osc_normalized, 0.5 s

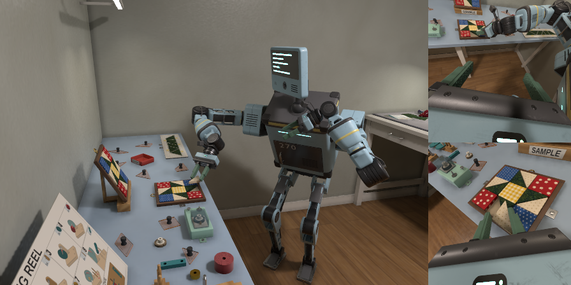R 651 -291 52, 82 3 -57, 2 -100 -1, 37. L 392 18 249, 27 -79 -54, -94 -34 3, 110. Base. Camera 1693 439 637, -81 -50 -31, -53 85 0

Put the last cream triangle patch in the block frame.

[0.085, 0.139, -0.065, 0.001, -0.001, -0.011, 0.43, 0.000, 0.000, 0.000, 0.000, 0.000, 0.000, -1.00, 0.000, 0.000, 0.000]
